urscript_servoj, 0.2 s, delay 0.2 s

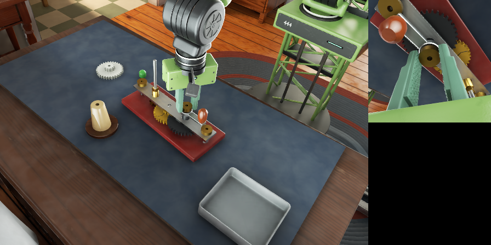R joints -4 42 94 0 43 121, 906 61 95, 0 0 -100, 89 -46 0, 26. Torso joints 583. Camera 1302 413 606, -51 -46 -73, -71 71 5
servoj([-0.0724, 0.7406, 1.6490, -0.0004, 0.7527, 2.1178])
rq_move(191)
set_torso([0.583])

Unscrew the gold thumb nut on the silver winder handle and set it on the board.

servoj([-0.0726, 0.7403, 1.6495, -0.0011, 0.7522, 1.4515])
rq_move(255)
